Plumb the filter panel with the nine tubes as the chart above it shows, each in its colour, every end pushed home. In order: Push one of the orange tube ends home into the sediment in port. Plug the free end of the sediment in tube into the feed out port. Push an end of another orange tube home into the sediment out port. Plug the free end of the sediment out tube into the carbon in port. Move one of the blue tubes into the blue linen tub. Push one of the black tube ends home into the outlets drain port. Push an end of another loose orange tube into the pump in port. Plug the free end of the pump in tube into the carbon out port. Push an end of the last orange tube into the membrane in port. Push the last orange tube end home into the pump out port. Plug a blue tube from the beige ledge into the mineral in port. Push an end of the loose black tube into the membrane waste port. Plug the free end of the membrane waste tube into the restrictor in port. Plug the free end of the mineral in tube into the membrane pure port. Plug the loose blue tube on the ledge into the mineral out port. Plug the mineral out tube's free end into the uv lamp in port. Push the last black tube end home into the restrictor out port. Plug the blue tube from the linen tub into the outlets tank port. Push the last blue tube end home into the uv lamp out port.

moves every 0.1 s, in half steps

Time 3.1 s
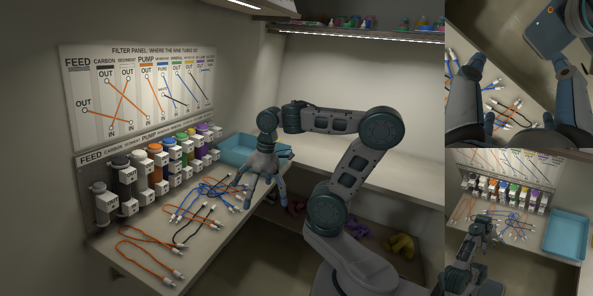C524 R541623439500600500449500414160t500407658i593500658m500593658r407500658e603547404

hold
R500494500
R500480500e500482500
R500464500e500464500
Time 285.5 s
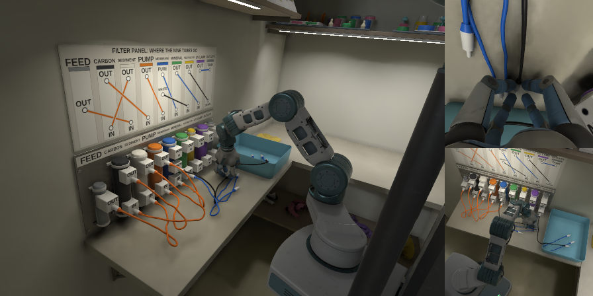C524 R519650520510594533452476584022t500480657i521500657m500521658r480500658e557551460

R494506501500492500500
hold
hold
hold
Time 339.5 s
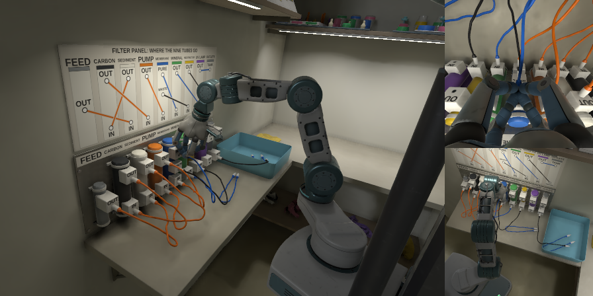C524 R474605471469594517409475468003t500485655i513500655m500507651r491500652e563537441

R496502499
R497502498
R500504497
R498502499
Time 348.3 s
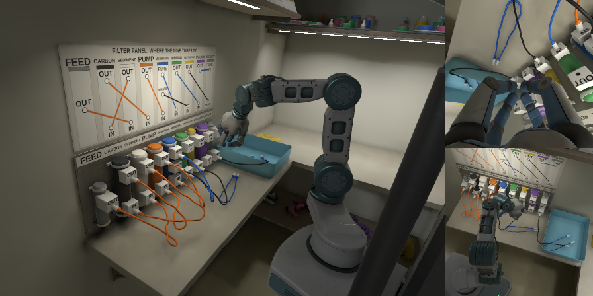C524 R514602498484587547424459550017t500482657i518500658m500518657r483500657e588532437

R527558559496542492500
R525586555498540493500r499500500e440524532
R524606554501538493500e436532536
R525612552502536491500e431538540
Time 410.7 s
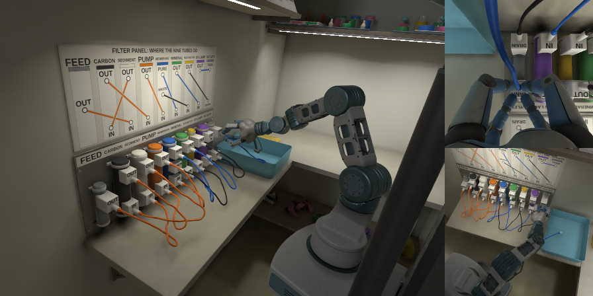C524 R514607533420537547442434452019t500479655i518500653m500517654r483500653e602542457

R501506498t500494503i509500504m500510504
R500502500502500501500t500498501
hold
R500500500
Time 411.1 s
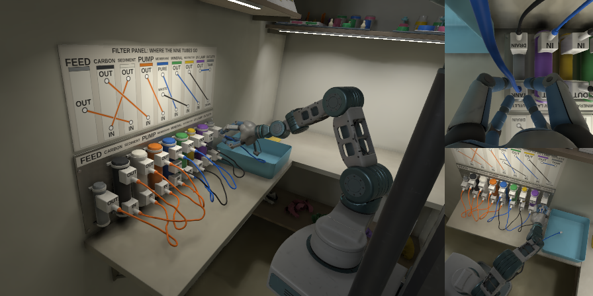C524 R514608533419534548443434451034t500473657i527500657m500527657r473500657e601543458

hold
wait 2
R495498504t500501500i499500500
R491496505
R494498505
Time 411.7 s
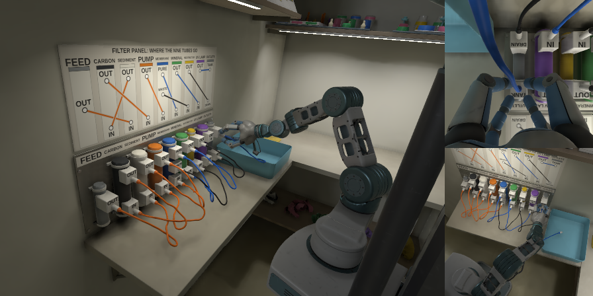C524 R513608534419534548443434451034t500474657i527500657m500527657r473500657e601543458

hold
R500500500
Rt500506500i495500500m500494500r505500500
Rt500504499i496500499m500495498r505500499
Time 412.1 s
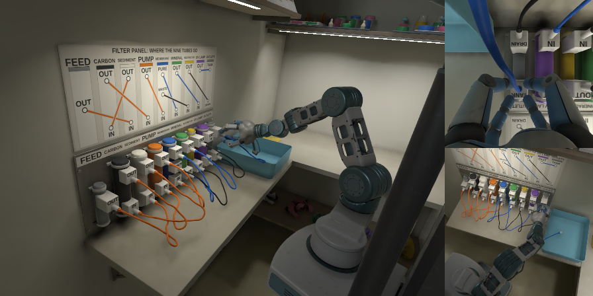C524 R513608534419534548443434451028t500477657i524500657m500524658r475500657e601543459

Rt500515493i478500489m500477488r523500489
Rt500505500i496500500m500496500r504500500
Rt500496501i505500502r500500502
Rt500494502i507500503m500506505r495500505
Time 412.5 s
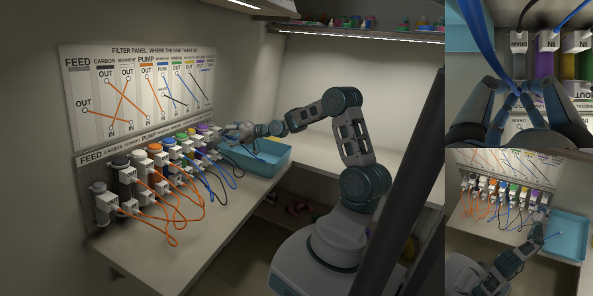C524 R513608534419534548443434451018t500479657i521500656m500517656r483500656e601543459

Rm500500503r500500503
Rt500507497i490500496m500491496r509500496
Rt500523488i468500481m500471480r529500480
Rt500503501i497500501m500500501r500500501
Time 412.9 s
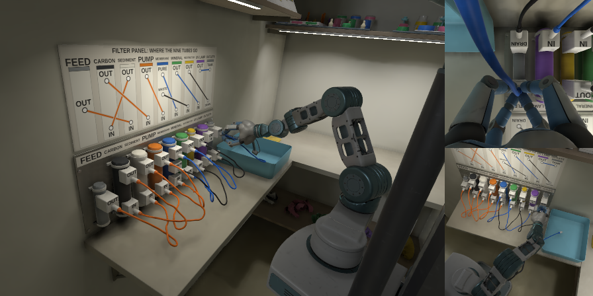C524 R512608534419534548443434451007t500483655i517500655m500509653r490500653e601543459

Rt500504498i491500496m500492497r508500497
Rt500517490i472500482m500474482r526500482
R497500500t500529478i457500463m500460463r541500462
Rm500461463
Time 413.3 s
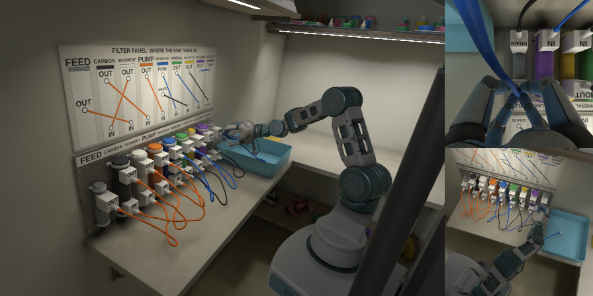C524 R512607534419534548443434451006t500484654i516500655m500509654r491500654e601543459

Rt500523485i464500472m500466471r534500471
Rt500519488i468500476m500470476r530500476
hold
R495502504502500504500
R488502506505500509500
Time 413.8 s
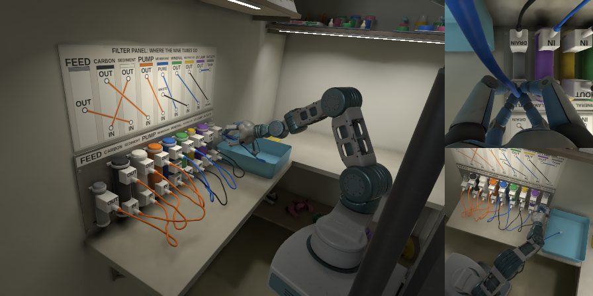C524 R512608534418531548445433450006t500483654i516500655m500509654r491500654e600544459

R481504508506500512500t500521487i466500474m500468474r532500473
R474504508507500513500t500524484i462500469m500464468r536500468
R471504508507500513500t500527481i459500464m500461463r540500463
R470502510509498512500t500529479i457500461m500460460r541500460
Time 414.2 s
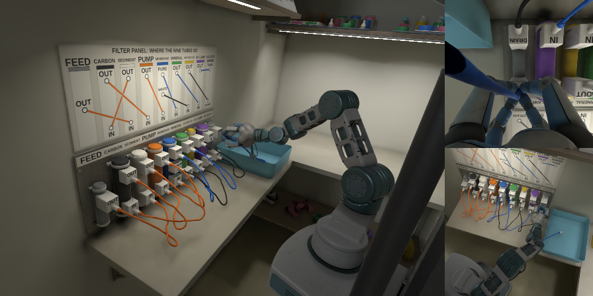C524 R512608534416522550450431448006t500484654i516500654m500509653r491500654e600547462

R467502510505498506500
R465500509500498500500
R468500508496498492500
R467498507494498488500
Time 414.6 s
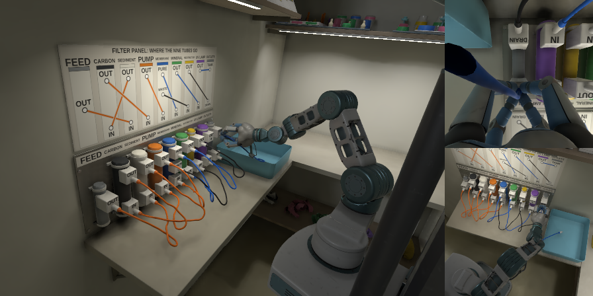C524 R511608535417525549449431448005t500484654i516500654m500508653r491500653e599547463

R467498507496500492500
hold
R468500506
hold
R468500505
R471500505
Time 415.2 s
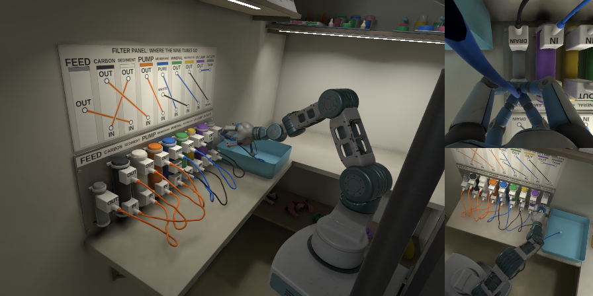C524 R511608535418528550447432450006t500484654i516500654m500508653r491500653e598546461

R478500506
R485502503
R493502502500500500500
R497502500t500516491i475500484m500477483r524500483
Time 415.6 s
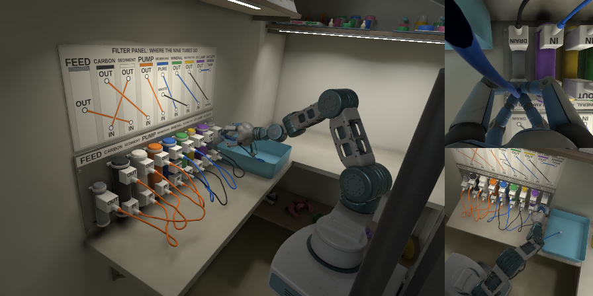C524 R511608535417527549447432449006t500484654i516500654m500508653r491500653e599546461

R498502499t500500499i500500499m500499500r501500500
R501502498t500498500i502500500m500502500r498500500
R501504498t500496500i504500500m500504500r496500500
R504502498t500492501i508500501m500512501r488500501
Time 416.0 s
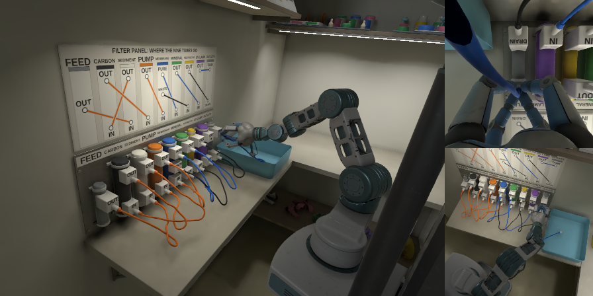C524 R511608535417527549447432449013t500480654i518500655m500512654r487500654e599546461

R508500496t500488502i510500502m500514502r485500502
R512496494500502500500t500492503m500514503r485500503
R515492491t500497502i505500501m500509502r491500502
R516484489i503500501
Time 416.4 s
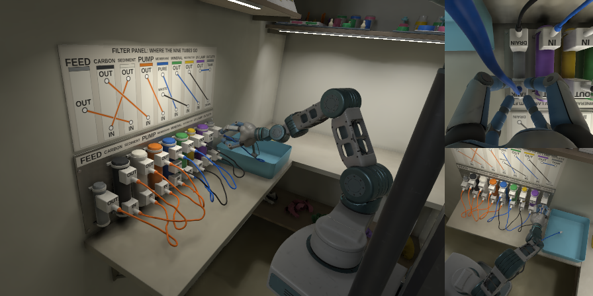C524 R514608533418527550447432450037t500470657i528500657m500526656r472500657e601545460

R517476488m500503501
R517470488496498495500t500503499i496500499m500496499r505500499
R516466489494498488500t500515493i477500489m500477489r523500489
R515464494489500481500t500507497i489500496m500490496r510500496
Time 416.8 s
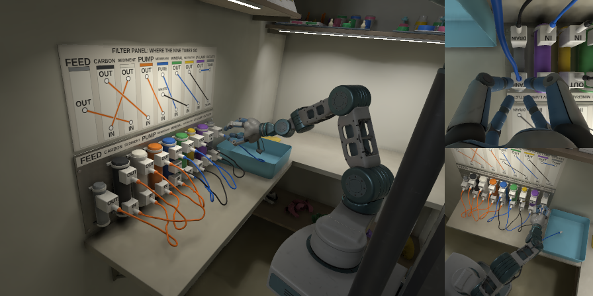C524 R518602531419532549444433451028t500475656i523500655m500522655r477500655e605540454

R514468495484500478500t500517492i474500486m500475486r525500486
R516476502480504477500t500496504i507500506m500508506r493500506
R515490509473510479500t500495505
R515504519466514481500t500491505i510500506m500510506r490500506
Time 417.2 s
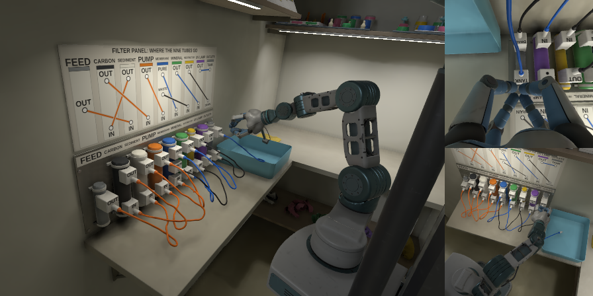C524 R521598531427551545433436463017t500480655i516500654m500517654r484500654e606536449

R515518532465518483500t500509496i487500494m500487494r513500494
R522526547468520483500t500499501i501500501m500502501r499500501
R527526556472518481500t500508497i489500495m500489495r511500495
R534526564474516478500t500495503i510500504m500509504r490500504e473528558
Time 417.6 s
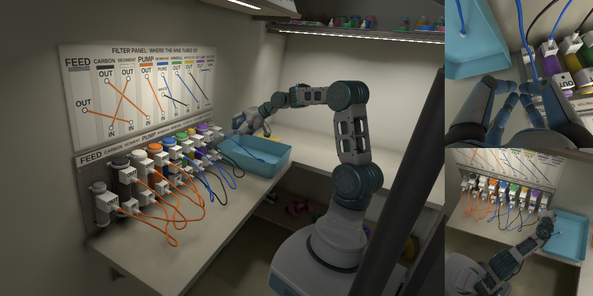C524 R526602540440570540421440487014t500482656i514500654m500515654r486500654e601538456

R536528568478516476500i508500503r492500503
R536530571478516476500t500498501i502500502m500503502r498500502
R533528571478516476500t500512494i481500490m500481490r519500490
R535530573481518475500t500506497i491500496m500491496r509500496
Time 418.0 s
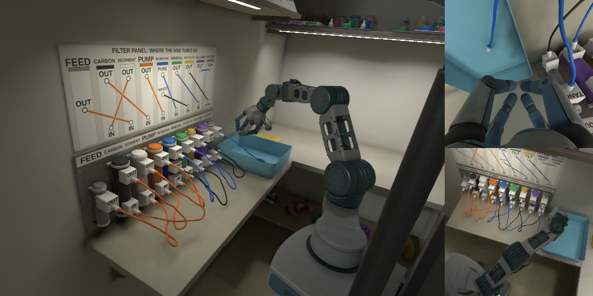C524 R534609555458585532411454506013t500483655i514500655m500515655r486500655e594546471

R535530573483518476500t500517490i476500484m500476484r524500484
R529542563483520476500t500494503i506500503m500505503r494500503
R523564556483524476500t500494503i505500503m500504503r495500503
R513584545484526478500i506500503m500505503r494500503
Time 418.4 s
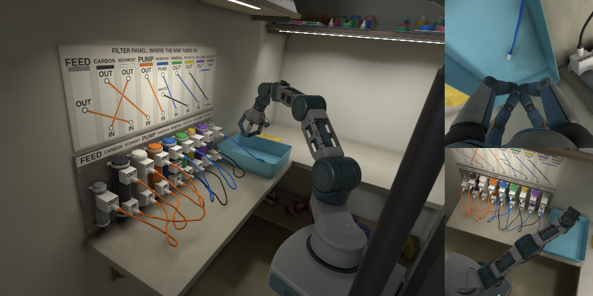C524 R541619568478594525407471525011t500484655i512500654m500514654r488500654e583559486

R505600536486528482500t500503499i495500498m500495498r505500498
R500596526489526484500t500515492i478500487m500478486r522500487
R499572517494520488500t500524485i466500474m500466474r534500474
R500540510498512493500t500494503i507500504m500506503r493500504
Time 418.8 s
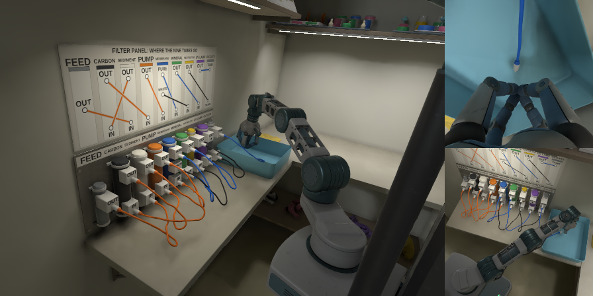C524 R543637574492598518411485543003t500489653i508500652m500511653r492500652e572574493

R500516503t500494503i507500503m500504502r493500503
Rt500494503m500504502
R499500502501500498500t500497502i508500503m500505502r492500503
R499500502i505500502m500505502r495500502
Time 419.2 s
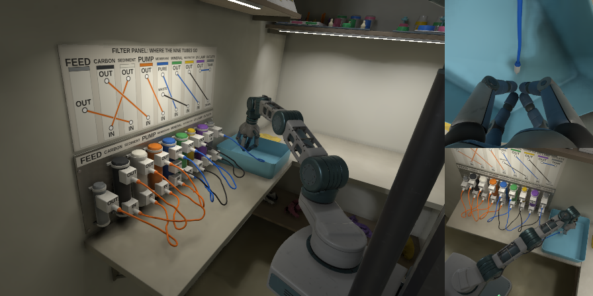C524 R543640574494598518412486545014t500482656i515500656m500515655r485500656e570576494

Ri504500502m500504502r496500502
Ri501500501m500501501r499500501
hold
hold
R504506495498502499500t500494500i506500500m500506500r494500500
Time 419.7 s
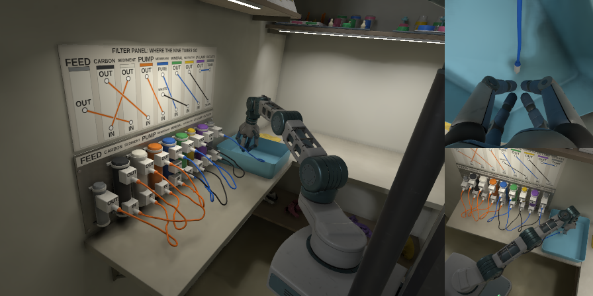C524 R543640574494598518412486545018t500481657i519500658m500518657r481500657e570576494

R507514491498506499500
R510522487496510499500i506500500m500506500r494500500
R511526483496512499500
R509530482496510499500
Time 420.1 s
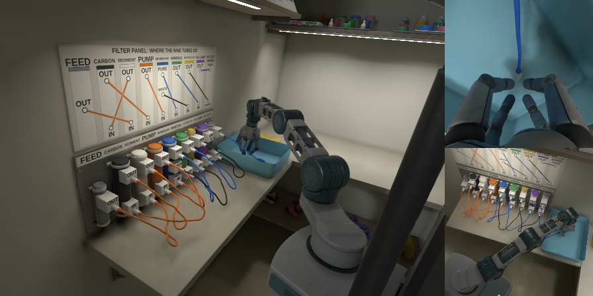C524 R545644572496599516415488551030t500475657i525500658m500525657r475500658e571574493

R507528485e512496497
R503520490
R502512494
R500504497500500500500
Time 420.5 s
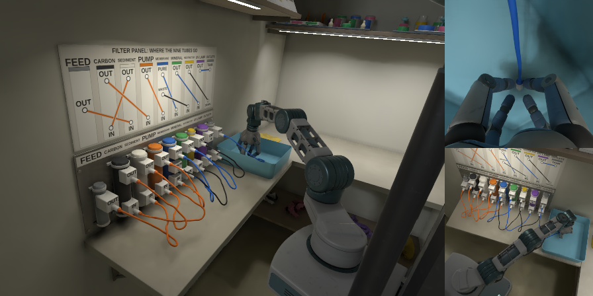C524 R546648569497599516416489553031t500475657i525500658m500525657r475500658e572573492

hold
hold
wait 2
R497502500t500503500i496500500m500496500r504500500
Rt500508497i486500494m500486494r514500494
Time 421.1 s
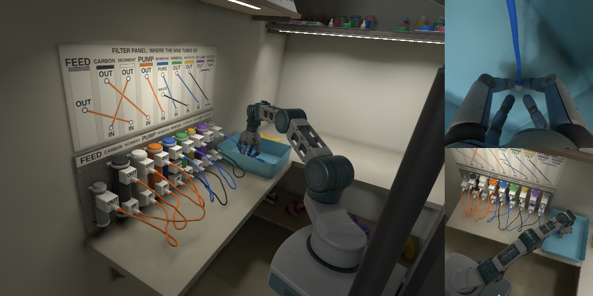C524 R546649569497599515416489553030t500476657i525500658m500525657r475500658e572573492

R499500502t500503500i497500500m500497500r503500500
Rt500510495i484500492m500485492r516500492
Rt500519490i473500484m500476485r525500485
Rt500522487i467500478m500471480r530500479
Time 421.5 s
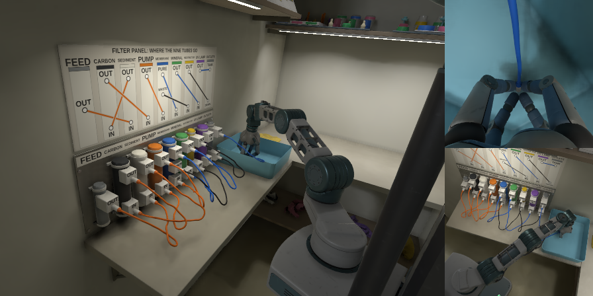C524 R545649569497599515416489553010t500481655i518500655m500510651r490500652e572573492

Rt500523486i466500476m500475482r525500481
Rt500530479i457500463m500467470r533500470
Rt500531478i457500461m500466468r534500468
Ri456500460
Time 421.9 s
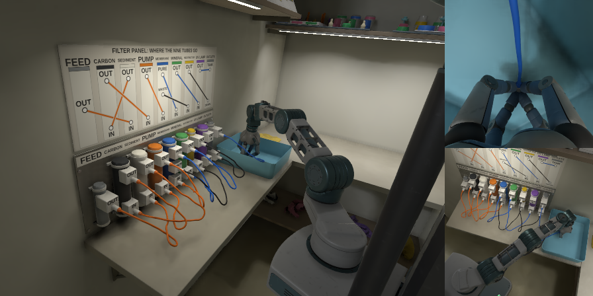C524 R545649569497599515416489553005t500484654i514500654m500508650r492500651e572573492

Rt500528479i459500462
hold
hold
hold
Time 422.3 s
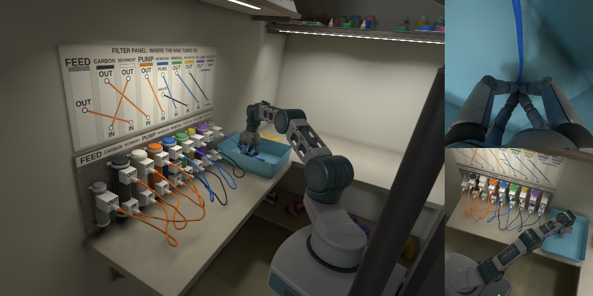C524 R545649569497599515416489553005t500484654i514500654m500508650r492500651e572573492

R500496500
R499488502
R499468502
R500448500503498502500
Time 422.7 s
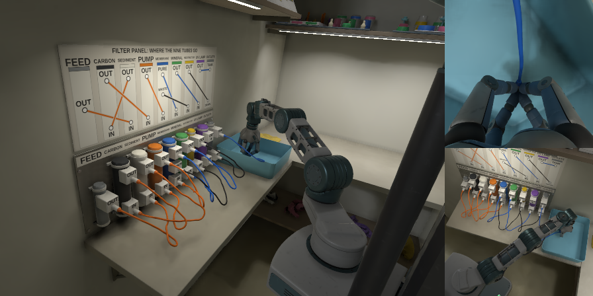C524 R545644570496599516416488553005t500484654i514500654m500508650r492500651e572573492

R503424487508492506500
R506408472514488508500
R509398456517484511500
R507396445520480513500
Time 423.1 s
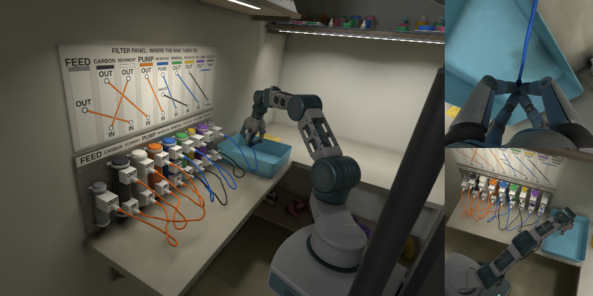C524 R546625563488596526412478543005t500484654i514500654m500508650r492500651e580557483

R507398439520478513500e569422414
R500404434519476512500e563436415
R484420427517472508500e548448418
R465434417515468504500e535458426
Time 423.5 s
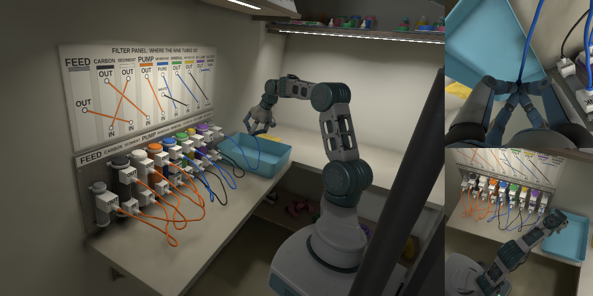C524 R544606549475590536408466521005t500484654i514500654m500508650r492500651e593542464

R453448410512464501500
R448456407510462500500
R442466409508462499500
R435476414507462498500
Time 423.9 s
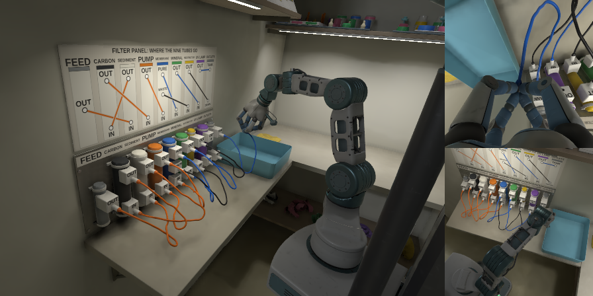C524 R532597529466587535406466493005t500484654i514500654m500508650r492500651e598535450

R424502425502462497500
R415526439498464499500
R412540454496466499500
R417542466496472499500
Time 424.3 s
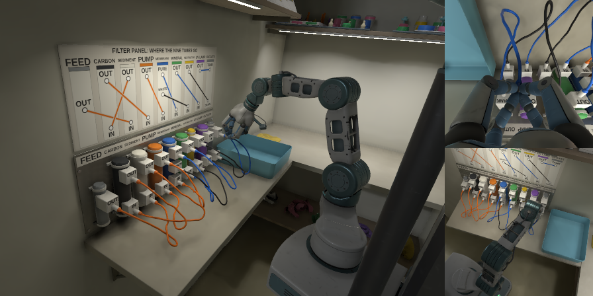C524 R514602517459588525411467469005t500484654i514500654m500508650r492500651e593535449

R434532484496480499500
R450518499497488500500
R469508507
R481502508
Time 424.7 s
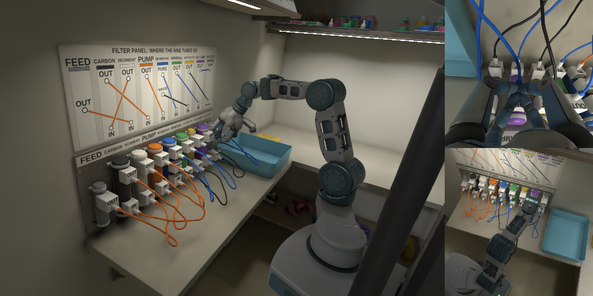C524 R505606516458588521413467463005t500484654i514500654m500508650r492500651e585538454

R489498504
R495500504
hold
hold
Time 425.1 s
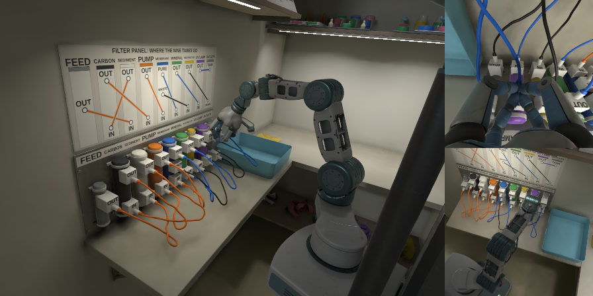C524 R504606517457588521413467463005t500484654i514500654m500508650r492500651e583538455

hold
hold
R499500502500500497500
R496498502498498496500
R492498504498498496500
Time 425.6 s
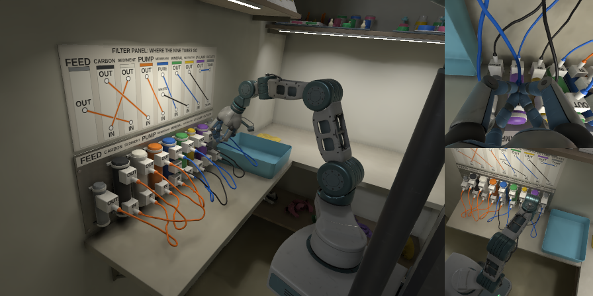C524 R503606517458589520413468463005t500484654i514500654m500508650r492500651e582539456

R491498505498498496500
R488498506498500496500
R488500506
R489500504
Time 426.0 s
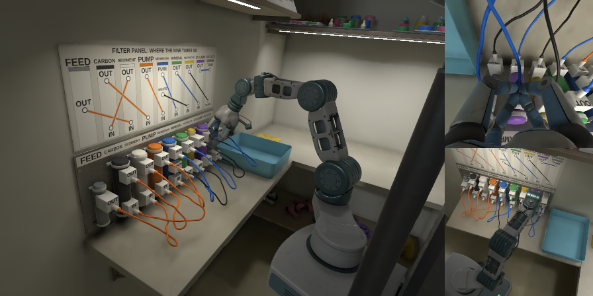C524 R501606518461590519412469463005t500484654i514500654m500508650r492500651e579540458

R494498505
hold
R493500502
hold
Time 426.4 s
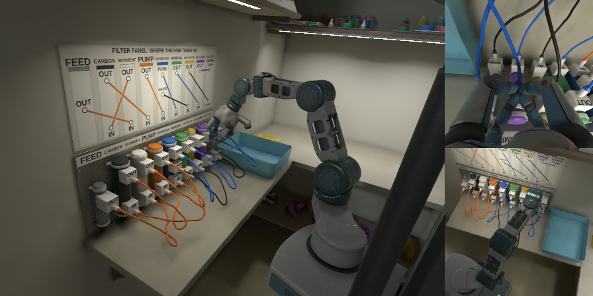C524 R501605519461590518412470463005t500484653i514500654m500508650r492500651e578540458

hold
hold
hold
hold
R496500502509500515500
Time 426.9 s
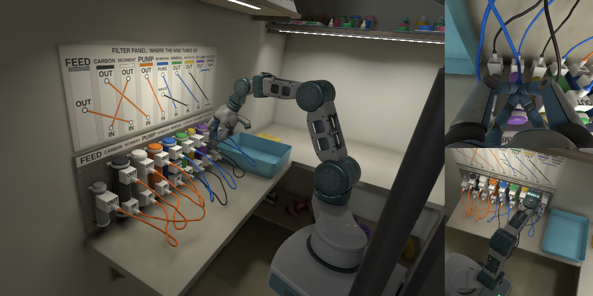C524 R501606519460590519412469463005t500484653i514500654m500508650r492500651e578540458

R496500502518500529500
R500500500521500534500
R497498500520498536500
R494496501520498536500
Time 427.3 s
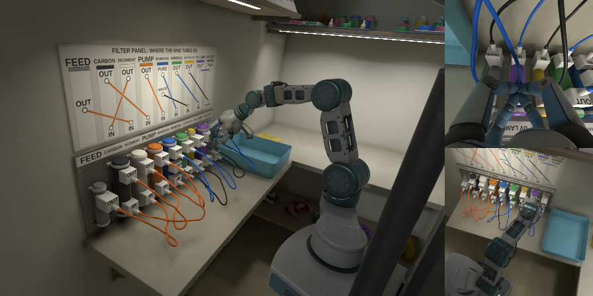C524 R501606519440574530422455458005t500484653i514500654m500508650r492500651e588537453

R492496504522500537500
R489498504523500536500
R489498504523500536500
R489498504522498537500e518514503
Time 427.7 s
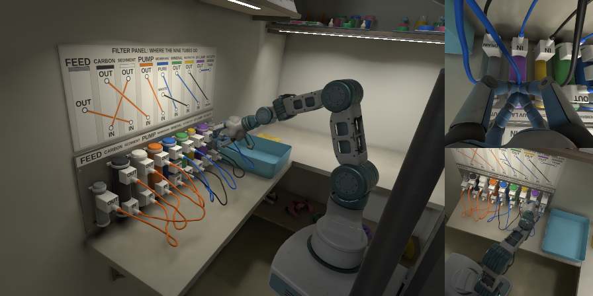C524 R501606518425553540434444450006t500484653i514500654m500508650r492500651e595537450

R488498506521498534500
R480496510513500523500
R470494512504500508500
R466492514500500497500
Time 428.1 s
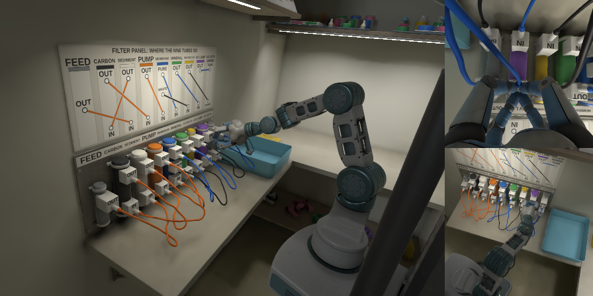C524 R502606518421544543439440447006t500483653i514500654m500508650r492500651e596539451

R463492515499498494500
R466492514498498493500
R470494512496500495500
R474494510498500499500
